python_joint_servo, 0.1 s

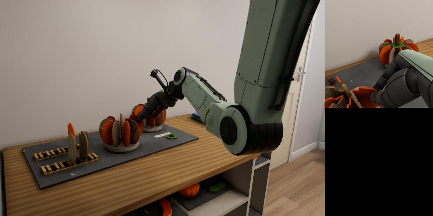R joints 20 2 104 22 -62 30, 634 -70 129, 35 56 -76, 80 -60 -7, 0, tips 20 43 149, 22 61 150, 8 52 81, -13 50 71. Torso joints 729. Base. Camera -109 386 386, 77 -59 -24, -60 -80 2
arm.servo_j([0.351, 0.038, 1.822, 0.392, -1.083, 0.524])
arm.gripper.move(0.000)
arm.move_thumb(0.020, 0.043, 0.149)
arm.move_index(0.022, 0.061, 0.150)
arm.move_middle(0.008, 0.052, 0.081)
arm.move_ring(-0.013, 0.050, 0.071)
torso.move(0.729)
base.move(0.000, 0.000, 0.000)

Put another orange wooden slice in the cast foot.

arm.servo_j([0.351, 0.034, 1.803, 0.397, -1.060, 0.514])
arm.move_thumb(0.021, 0.050, 0.147)
arm.move_index(0.023, 0.060, 0.149)
